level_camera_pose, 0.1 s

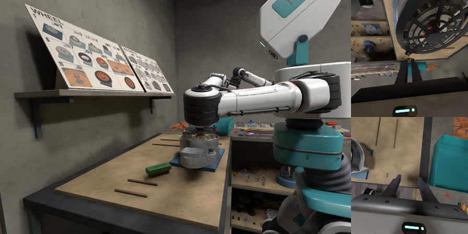R 320 89 1113, -35 93 14, 37 0 93, 60. L 198 117 853, 12 69 71, -99 0 16, 12. Base. Camera 1153, 0 11 99, 100 3 0
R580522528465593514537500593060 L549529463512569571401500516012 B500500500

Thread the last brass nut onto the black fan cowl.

L549530463511569571401500516000
